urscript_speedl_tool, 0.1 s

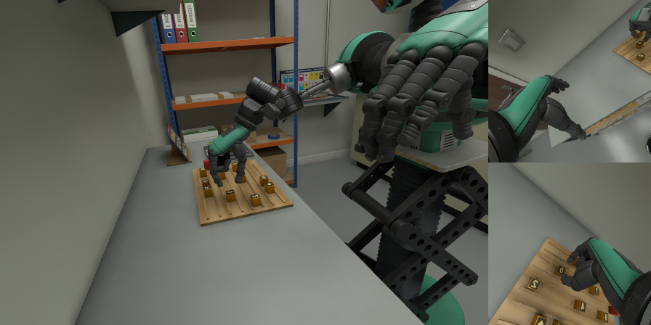R -57 253 517, 0 100 0, -97 0 -25, 16, tips 15 26 124, 15 69 126, 7 43 74, -10 40 66, -21 39 60. L 178 83 242, 0 100 0, 98 0 20, 96, tips 15 12 123, 21 -106 124, 4 -106 125, -12 -107 122, -28 -104 102. Camera 317, -3 37 93, 100 8 0

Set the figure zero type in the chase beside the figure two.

speedl(in_tool([0.002, 0.001, 0.074, 0.00, 0.00, -0.04]), a=5) # right
rq_move(214) # right
set_thumb([0.000, 0.000, 0.000]) # right
set_index([0.000, 0.000, 0.000]) # right
set_middle([0.000, 0.000, 0.000]) # right
set_ring([0.000, 0.000, 0.000]) # right
set_little([0.000, 0.000, 0.000]) # right
speedl(in_tool([0.000, 0.000, 0.000, 0.00, 0.00, 0.00]), a=5) # left
rq_move(0) # left
set_thumb([0.000, 0.000, 0.000]) # left
set_index([0.000, 0.000, 0.000]) # left
set_middle([0.000, 0.000, 0.000]) # left
set_ring([0.000, 0.000, 0.000]) # left
set_little([0.000, 0.000, 0.000]) # left
